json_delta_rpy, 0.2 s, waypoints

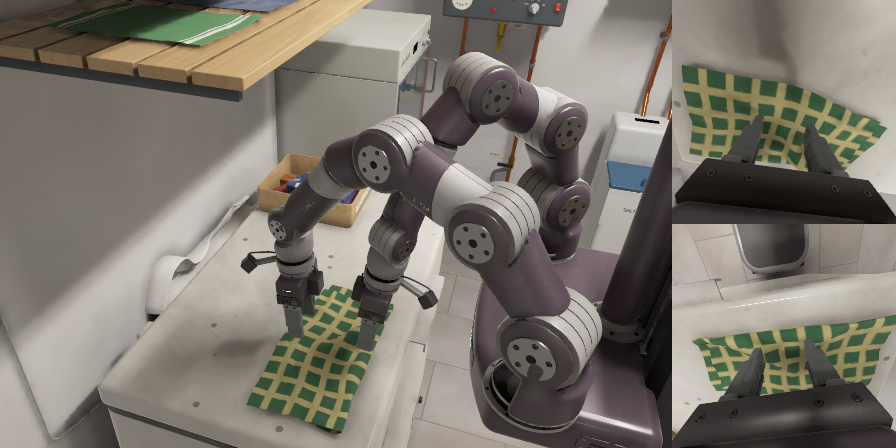R 336 14 71, 13 0 -99, -4 100 -1, 56. L 467 29 72, -8 0 -100, 4 -100 0, 56. Base. Camera 162 770 812, 26 -80 -54, -95 -32 2

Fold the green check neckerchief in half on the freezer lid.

{"right": {"position": {"x": 2.1, "y": 7.1, "z": -2.8}, "rotation": {"roll": 0.4, "pitch": -0.5, "yaw": -4.0}}, "left": {"position": {"x": 7.8, "y": -13.3, "z": -4.9}, "rotation": {"roll": 0.0, "pitch": 0.1, "yaw": -4.5}}, "base": {"forward": 0.0, "left": -0.2, "turn_left": 0.0}}
